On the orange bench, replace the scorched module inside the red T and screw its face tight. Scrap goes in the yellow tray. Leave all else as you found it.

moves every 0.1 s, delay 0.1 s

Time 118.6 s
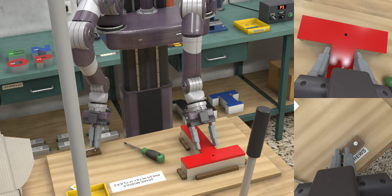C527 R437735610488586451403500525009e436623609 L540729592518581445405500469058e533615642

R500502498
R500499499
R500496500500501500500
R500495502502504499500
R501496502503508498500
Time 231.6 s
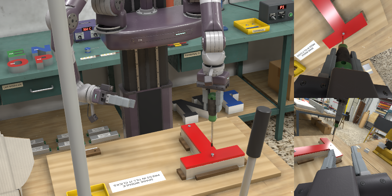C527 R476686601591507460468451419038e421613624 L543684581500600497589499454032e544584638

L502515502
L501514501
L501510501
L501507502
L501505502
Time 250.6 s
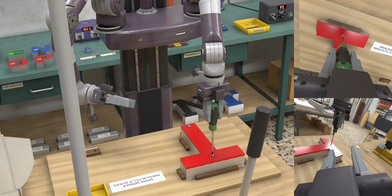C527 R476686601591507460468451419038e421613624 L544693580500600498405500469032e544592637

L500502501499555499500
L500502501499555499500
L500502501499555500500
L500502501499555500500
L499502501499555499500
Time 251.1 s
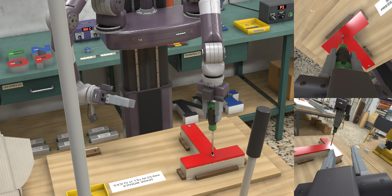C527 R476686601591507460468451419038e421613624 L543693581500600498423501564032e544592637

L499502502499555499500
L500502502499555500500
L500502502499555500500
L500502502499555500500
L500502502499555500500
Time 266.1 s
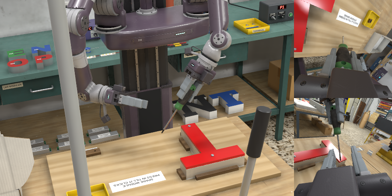C527 R490688602591507460468451419038e431615621 L520681598444580480436443448032e550576647

R535507499 L489502510518476514500
R526508496 L493501507512485509500
R518508493 L497500505506493505500
R513507493
R509505494
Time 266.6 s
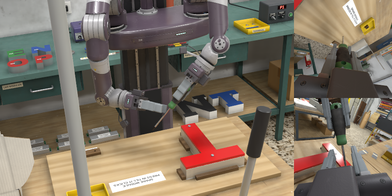C527 R505692600591507460468451419038e449620617 L515682601436575480468451419032e550578646

R506503496500500500462 L500499501
R503501499
hold
R500499501
hold
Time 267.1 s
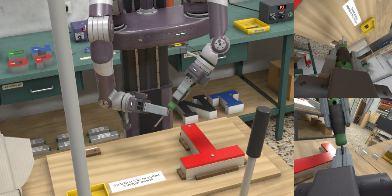C527 R507693598591507460468451419005e453622616 L515682601436574480468451419032e550579646

hold
L501499501500500500526
hold
hold
L500499502
L502497503
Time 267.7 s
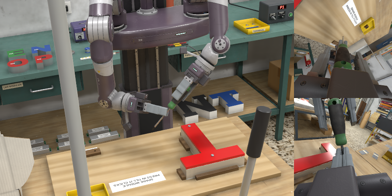C527 R507693598591507460468451419005e453622616 L515682601436574480468451419058e550579646

L506493504
R500500501 L512485505
R498503501 L519477508
R498506501502501500500 L525470510
R502508502507502501500 L528466511500500500500
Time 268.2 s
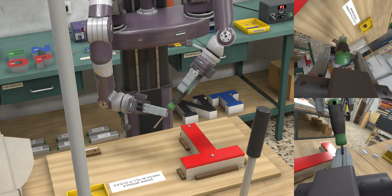C527 R507695598591507460468451419005e452622616 L522675603436574480468451419058e553573649

R514507505516503501500 L529465511
R528506510525506502500 L527467511
R539505513530510503500 L523473509
R546506515531513504500 L517482507
R549508516529517503500 L509489504
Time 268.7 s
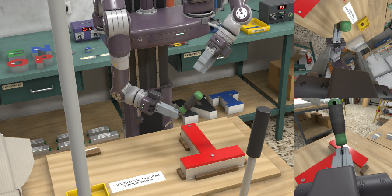C527 R522699602584530455456490411005e476614618 L536658608437574479468450419058e560560660

R548509516525522503500
R547510515520526502500
R547512514516527502500 L499499501
R546515515515526504500
R546517516516525506500
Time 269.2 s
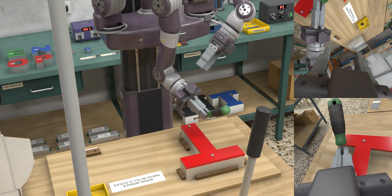C527 R546705609561550439424516437005e509608640 L537657608436574480468451419058e561560661

R545519517517522510500
R543522518519518515500
R538522518519515516500
R532520516516512513500
R527518512511510510500
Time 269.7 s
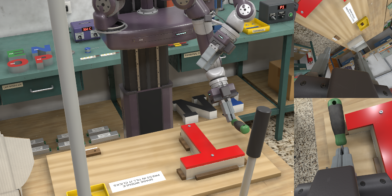C527 R570718619521581446403508475005e529609658 L537657608436574480468451419058e561560661

R521521510507508508500
R515529508505506506500
R507532505502504504500
R501530502
R499525500
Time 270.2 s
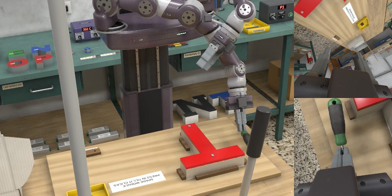C527 R578732622507587451401500485005e532626661 L537657608436574480468451419058e561560661

R498519499
R498512499
R498507499
R498504500
hold
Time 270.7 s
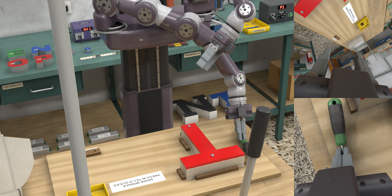C527 R578740622507587451401500485005e529638661 L537657608436574480468451419058e561560661

hold
hold
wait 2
R497499500 L497499501
R496499500
hold
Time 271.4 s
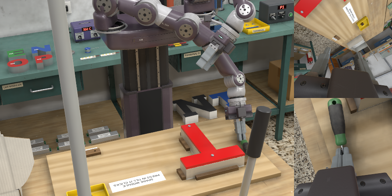C527 R578740622508587450401500485005e529638661 L537657608436574480468451419058e561560661

hold
hold
R498499500501501500533
hold
R498500501500500500500
R499499501
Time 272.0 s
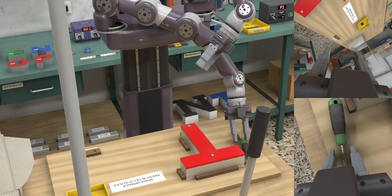C527 R577740622507587451401500486038e529638661 L537657608436574480468451419058e561560661

R499496501
R499490502
R499480503500500500509
R498470505
R497461506500500500517
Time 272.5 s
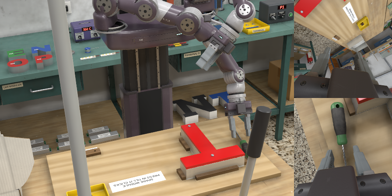C527 R577733623508587451401500485047e531629661 L537657608436574480468451419058e561560661

R498454507
R497451508500501501506
R497452509
R497460507
R498471505500500500500
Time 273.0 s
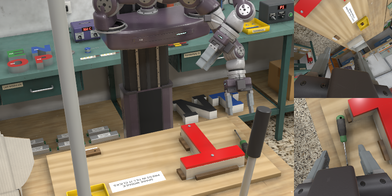C527 R577711626508587451401500485070e532608663 L537657608436574480468451419058e561560661

R498483503
hold
hold
hold
hold
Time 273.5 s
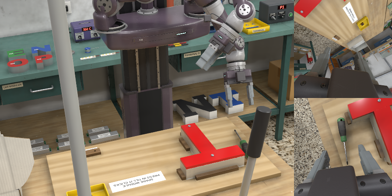C527 R577706627507587451401500485070e531600664 L537657608436574480468451419058e561560661

hold
hold
hold
hold
hold
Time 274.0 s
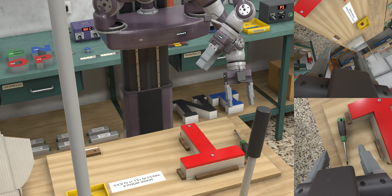C527 R577706627507587451401500485070e531600664 L537657608436574480468451419058e561560661

hold
hold
hold
hold
hold
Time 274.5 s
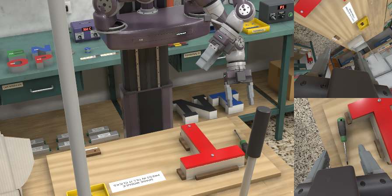C527 R577706627507587451401500485070e531600664 L537657608436574480468451419058e561560661

done
